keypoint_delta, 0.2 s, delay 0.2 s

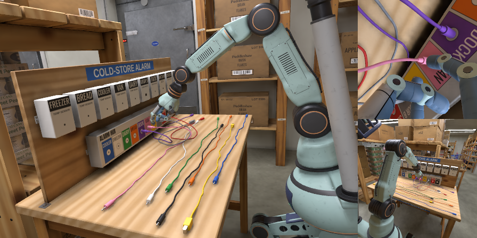R -118 280 1028, -54 82 20, -77 -58 28, 33, tips 0 29 102, 20 11 147, -20 11 146. Base. Camera 371, -2 26 97, 100 8 0

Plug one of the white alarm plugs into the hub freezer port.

R580478478506499508516506516t500500500i500500500m500500500 B500500500
